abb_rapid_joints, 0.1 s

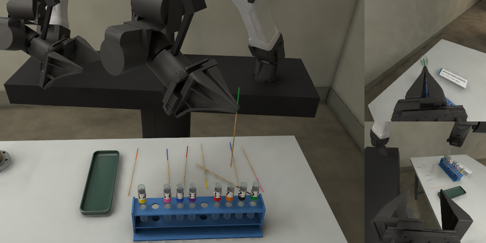R joints -7 -33 162 25 26 116, 247 -150 179, 29 87 -39, 95 -30 4, 75. L joints 37 39 65 68 154 -100, 533 161 261, 59 68 -43, 75 -66 1, 1. Camera 964 113 537, -81 -5 -58, -7 100 1
T_ROB_R: MoveAbsJ [-6.7,-33.4,162.4,25.3,25.9,115.5], vmax, fine, tool0;
T_ROB_R: g_MoveTo 75.0;
T_ROB_L: MoveAbsJ [36.7,38.6,64.6,67.5,153.9,-99.9], vmax, fine, tool0;
T_ROB_L: g_MoveTo 0.6;

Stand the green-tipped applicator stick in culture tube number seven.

T_ROB_L: MoveAbsJ [36.4,38.4,66.9,64.8,153.6,-100.8], vmax, fine, tool0;
T_ROB_L: g_MoveTo 0.0;
